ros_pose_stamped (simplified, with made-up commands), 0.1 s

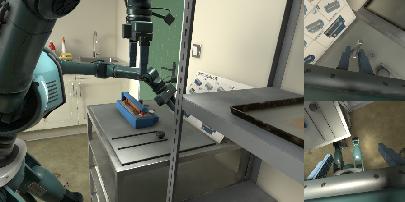R 379 -173 383, 0 0 -100, 0 -100 0, 110. L 646 67 138, 62 -29 -73, -72 -60 -37, 20. Base. Camera 224 -765 481, 31 90 -31, 95 -31 5
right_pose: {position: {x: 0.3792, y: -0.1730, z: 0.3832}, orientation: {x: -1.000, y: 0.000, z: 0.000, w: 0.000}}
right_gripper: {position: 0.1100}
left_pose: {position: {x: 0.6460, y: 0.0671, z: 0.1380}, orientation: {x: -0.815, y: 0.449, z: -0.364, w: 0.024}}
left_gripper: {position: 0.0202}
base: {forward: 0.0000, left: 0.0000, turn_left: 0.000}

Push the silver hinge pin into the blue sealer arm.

right_pose: {position: {x: 0.3792, y: -0.1729, z: 0.3833}, orientation: {x: -1.000, y: 0.000, z: 0.000, w: 0.000}}
left_pose: {position: {x: 0.6396, y: 0.0977, z: 0.1383}, orientation: {x: -0.783, y: 0.516, z: -0.343, w: 0.056}}
left_gripper: {position: 0.0000}
